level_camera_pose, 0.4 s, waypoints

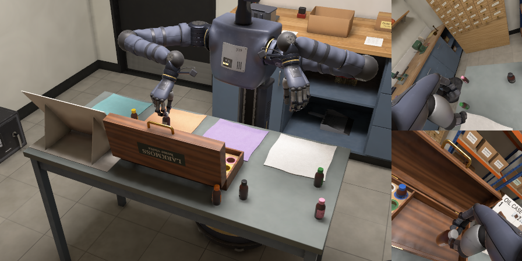R -138 897 1473, 0 100 1, -55 0 -84, 12, tips 14 30 124, 24 58 126, 6 56 125, -10 43 56, -22 42 51. L 328 762 1301, 0 100 0, -25 0 97, 36, tips 15 -22 125, 21 -73 125, 4 -73 125, -13 -73 122, -28 -74 110. Base. Camera 1885, -1 56 83, 100 1 0
R466724618500600501445500416012t500500500i500500500m500500500r500500500l500500500 L582691575500600500475500597036t500500500i500500500m500500500r500500500l500500500 B500500500

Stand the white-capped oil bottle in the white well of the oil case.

R496727597500600500453500412000t502517495i498488495m500494497 Lt500501500r500499500
